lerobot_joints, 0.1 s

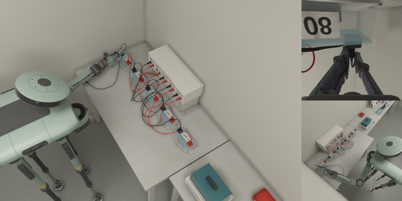R joints -104 68 89 90 -41 6 151, 759 503 95, 97 20 10, -20 98 -2, 10. Torso joints 590. Base. Camera 164 -962 1669, 29 49 -82, 86 -52 0
{"j1.pos": -104.0, "j2.pos": 68.4, "j3.pos": 89.0, "j4.pos": 90.2, "j5.pos": -40.7, "j6.pos": 5.6, "j7.pos": 151.1, "grip.pos": 9, "t1.pos": 589.8, "forward.pos": 0.0, "left.pos": 0.0, "turn_left.pos": 0.0}

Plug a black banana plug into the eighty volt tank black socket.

{"j1.pos": -104.0, "j2.pos": 68.4, "j3.pos": 89.0, "j4.pos": 90.2, "j5.pos": -40.7, "j6.pos": 5.6, "j7.pos": 151.1, "grip.pos": 17, "t1.pos": 589.9, "forward.pos": 0.1, "left.pos": 0.0, "turn_left.pos": 0.0}
